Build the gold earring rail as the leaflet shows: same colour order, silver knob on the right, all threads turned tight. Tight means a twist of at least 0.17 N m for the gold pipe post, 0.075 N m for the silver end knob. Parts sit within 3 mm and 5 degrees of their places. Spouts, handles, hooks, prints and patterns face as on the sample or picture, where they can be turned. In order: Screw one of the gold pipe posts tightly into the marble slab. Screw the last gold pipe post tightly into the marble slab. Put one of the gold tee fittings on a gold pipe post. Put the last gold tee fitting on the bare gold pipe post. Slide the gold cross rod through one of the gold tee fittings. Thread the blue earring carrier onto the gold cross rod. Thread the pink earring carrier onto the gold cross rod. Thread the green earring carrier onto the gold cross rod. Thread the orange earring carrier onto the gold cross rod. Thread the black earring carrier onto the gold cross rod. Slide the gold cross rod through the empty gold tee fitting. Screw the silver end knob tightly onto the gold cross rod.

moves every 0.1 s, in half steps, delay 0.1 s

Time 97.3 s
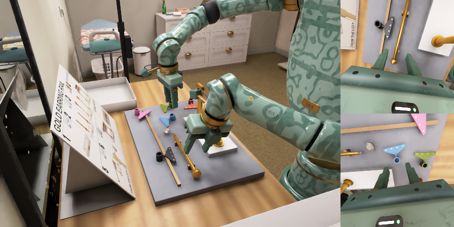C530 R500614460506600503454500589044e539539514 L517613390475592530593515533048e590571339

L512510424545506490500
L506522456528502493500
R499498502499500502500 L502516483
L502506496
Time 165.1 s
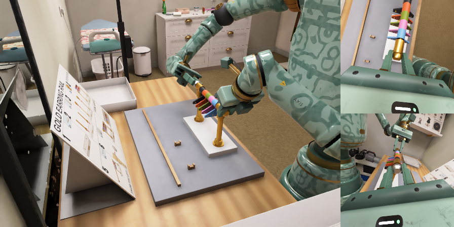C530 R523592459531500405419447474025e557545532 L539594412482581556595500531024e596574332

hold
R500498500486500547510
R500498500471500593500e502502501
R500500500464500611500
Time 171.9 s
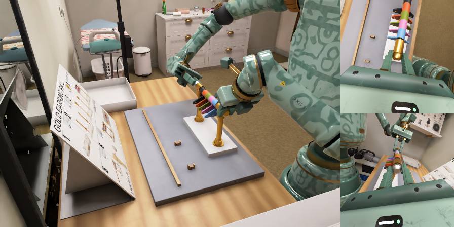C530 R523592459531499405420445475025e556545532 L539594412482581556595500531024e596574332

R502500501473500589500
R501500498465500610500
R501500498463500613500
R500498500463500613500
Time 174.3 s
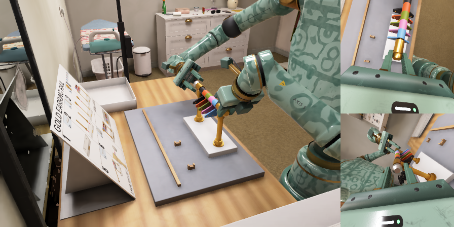C530 R523592459531500405442579481035e567558532 L539594412482581556595500531024e596574332

R500500500463500613500
R503500499465500614500
R503500499467500606500
R500498500479500567500
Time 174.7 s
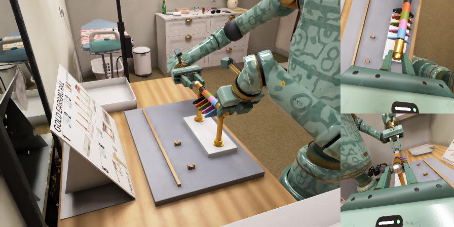C530 R523592459531500405405493469035e569562531 L539594412482581556595500531024e596574332

R500500500492500525500
hold
R503500499500500500500
R503498499502500492487
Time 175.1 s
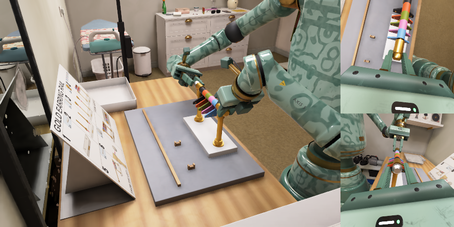C530 R523592459531500405412462472035e570563530 L539594412482581556595500531024e596574332

R500498500514500453500
R500498500527500413500
R500500500534500392500
R500500500537500387500
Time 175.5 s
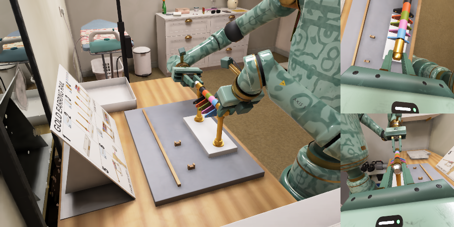C530 R523592458531499405405495469025e569562531 L539594412482581556595500531024e596574332

R500500500535500386500
R500500500535500386500
R502498501537500387500
R502498501537500387500
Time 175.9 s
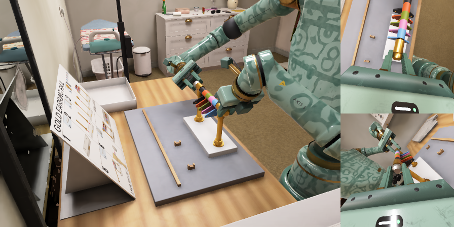C530 R523592458531499405435573478025e567559531 L539594412482581556595500531024e596574332

R500498500535500386500
R500500500535500386500
R500498500537500387500e486480502
R500498500537500387500
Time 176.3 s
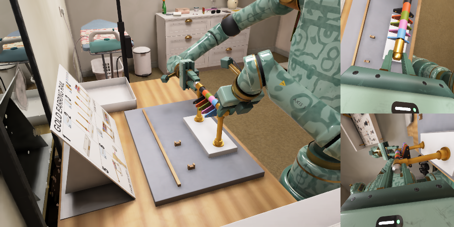C530 R523592458531499405511599503025e565556532 L539594412482581556595500531024e596574332

R502498501535500386500
R502500501535500386500
R500498500536498389500
R500498500536498389500
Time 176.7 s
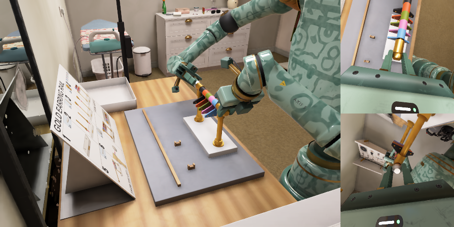C530 R523592458530499405580555525025e563553533 L539594412482581556595500531024e597574332

R502500501535500386500
R502500501535500386500
R502498501535498386500
R500498500537498387500
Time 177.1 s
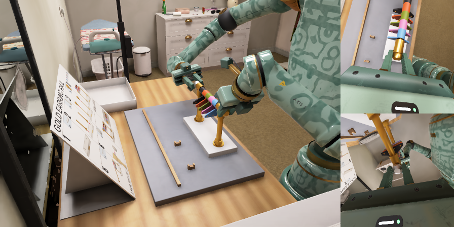C530 R523592458530499405591472529025e561551533 L539594412482581556595500531024e596574332

R500498500537500387500
R502498501534500388500
R502500501535500386500
R500500500535500386500
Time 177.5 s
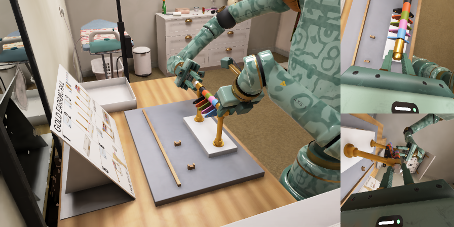C530 R523592458531500405539409513025e560548533 L539594412482581556595500531024e597574332

R500498500535500386500
R502498501534500388500
R502498501535500386500
R500498500533500394500
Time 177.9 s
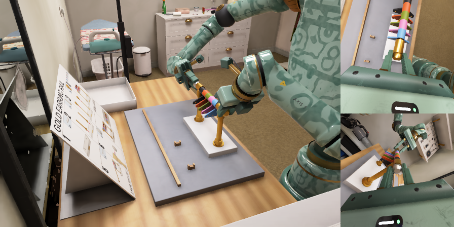C530 R523592458531499405459410487025e558547532 L539594412482581556595500531024e596574332

R500498500521500433500
R500500500508500475500
hold
hold
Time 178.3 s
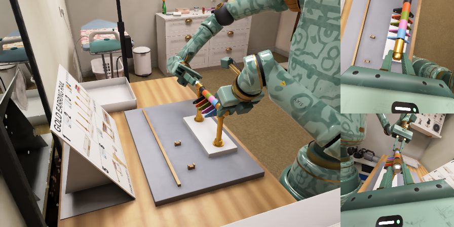C530 R523592458531500405421444475025e557545532 L539594412482581556595500531024e597574332

R502498501485500544510
R502498501473500589500e502504501
R500498500467500606500
R500500500466500608500
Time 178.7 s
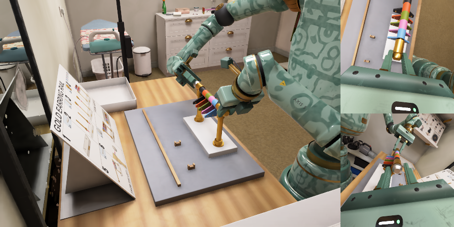C530 R523592458531500405442421481035e558546532 L539594412482581556595500531024e596574332

R503500499466500608500
R503500499466500608500
R500498500466500608500
R500500500467500610500
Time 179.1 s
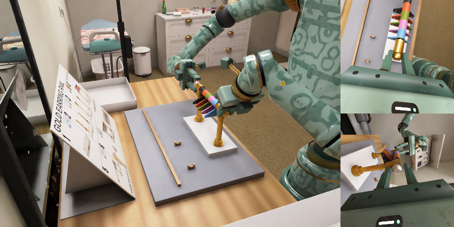C530 R523592458531499405515401506035e559548532 L539594412482581556595500531024e596574332

R500500500467500609500
R503500499466500608500
R503498499466500608500
R500498500466500608500
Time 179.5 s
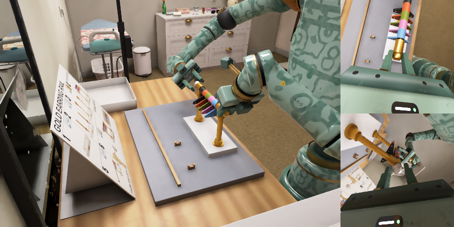C530 R523592458531500405579445526035e561550532 L539594412482581556595500531024e596574332

R500498500466500608500e504508500
R500500500466500608500
R500500500466502608500
R502500501466502608500
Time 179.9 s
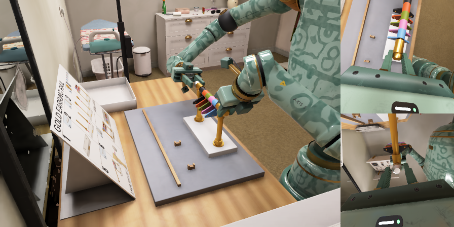C530 R523592458531500405592524530035e562552532 L539594412482581556595500531024e596574332

R503498499466500608500
R501498498466500608500
R500500500466500608500
R502500501466500608500
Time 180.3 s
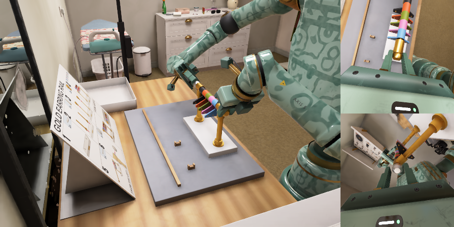C530 R523592458531499405554582517035e564555532 L539594412482581556595500531024e596574332

R502500501466500608500
R501498498468500602500e504506500
R500498500479502566500
hold
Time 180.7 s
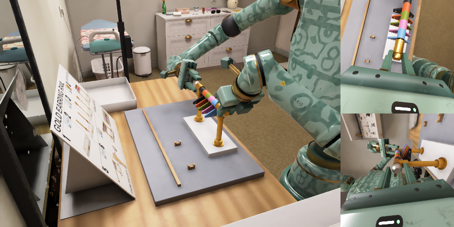C530 R523592458531500405471595490035e566557532 L539594412482581556595500531024e596574332

hold
hold
R501500498515498456488
R501500498527498413500
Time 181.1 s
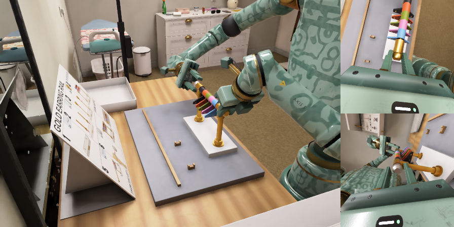C530 R523592458530499405461591487035e566557532 L539594412482581556595500531024e596574332

R500498500534500392500
R502498501534500392497
R502498501534500392500
R500498500533500396500
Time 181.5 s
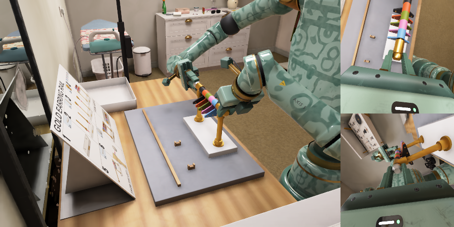C530 R523592458531499405529595509025e564555532 L539594412482581556595500531024e596574332

R500500500525500421500
R500500500516500448500
R502500501512500461500
R500498500513500464500
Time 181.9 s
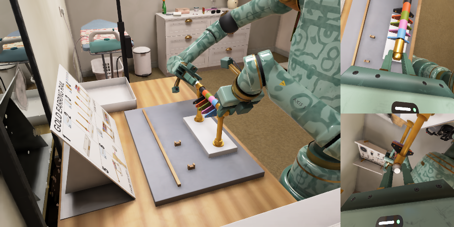C530 R523592458531499405576560524025e563553533 L539594412482581556595500531024e596574332

R500498500512500466500
R502498501512500461500
R502500501520500436500
R500500500527500413500
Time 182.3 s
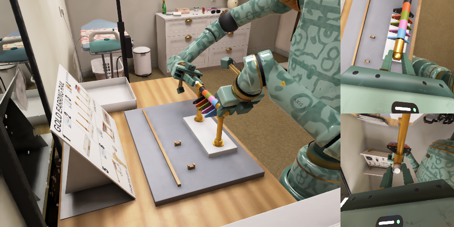C530 R523592458531500405589535529025e563552533 L539594412482581556595500531024e596574332

R500498500524500423500
R502498501517498446500
R502500501494500522500
hold
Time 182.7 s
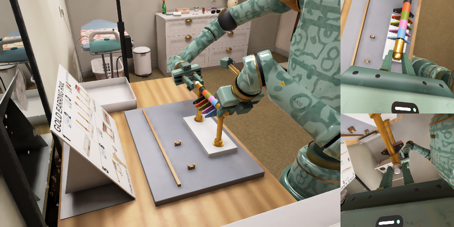C530 R523592458531500405593482530026e561551533 L539594412482581556595499531024e596574332

hold
hold
hold
R500502500511500463500
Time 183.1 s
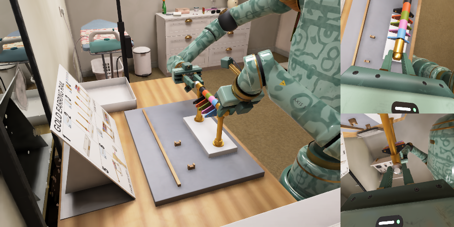C530 R523592458531499405595500531025e562552533 L539594412482581556595500531024e596574332

R500502500522500426500
R500502500528500409500
R500500500528500414500
R500498500518500444500
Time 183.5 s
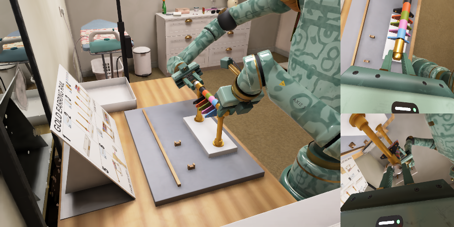C530 R523592458531499405586458528026e561551533 L539594412482581556595499531024e596574332

R503498499507500477500
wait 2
R500498500
hold
R500498500500500500511
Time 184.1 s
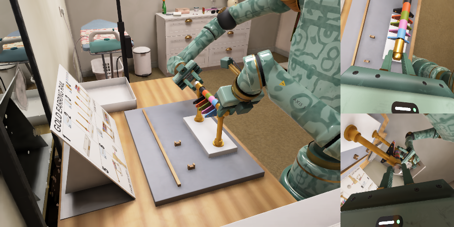C530 R523592458530499405573435524025e561550533 L539594412482581556595499531024e596574332

hold
hold
hold
R497500510
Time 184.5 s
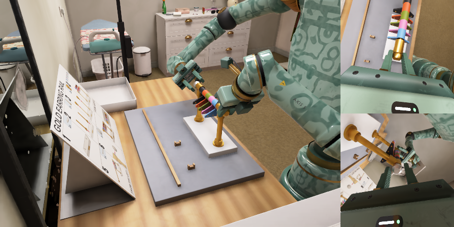C530 R523592458530499405573435524036e561550533 L539594412482581556595500531024e596574332

R493500528
R488500543
R485500550 L502500496
R485500550 L503500495
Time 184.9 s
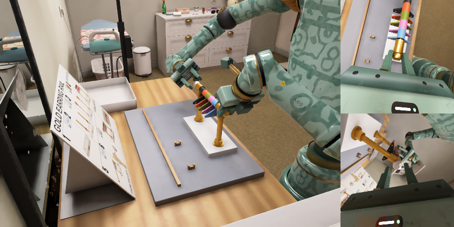C530 R521592465530499405573435524036e561550533 L539594412482581556595500531024e596574332

R489500541
R493498528
hold
hold
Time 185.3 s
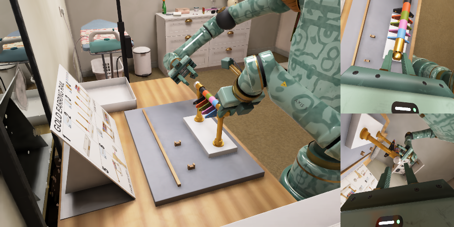C530 R518592473530499405573435524036e560550532 L539594411482581556595500531024e597574331

R501500498
hold
L500498500500500500518
hold
hold
